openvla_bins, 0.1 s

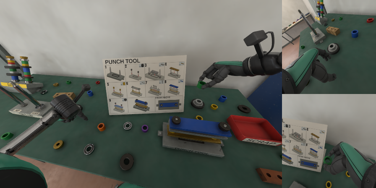R 266 -47 405, -46 61 64, 12 -68 73, 15, tips 15 25 124, 15 66 125, 6 45 63, -10 42 56, -22 42 51. L -319 119 493, 7 59 81, 94 23 -25, 56, tips 15 -11 125, 24 -82 126, 7 -83 125, -10 -40 66, -22 -39 59. Base. Head 13 33. Camera 445, -4 -74 -67

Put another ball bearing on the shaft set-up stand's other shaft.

121 128 123 128 125 124 1 128 128 128 128 128 128 128 128 128 128 128 128 128 128 128 136 126 128 128 128 128 149 128 128 128 128 128 128 128 128 128 128 128 128 128 128 128 128 128 128 128 128
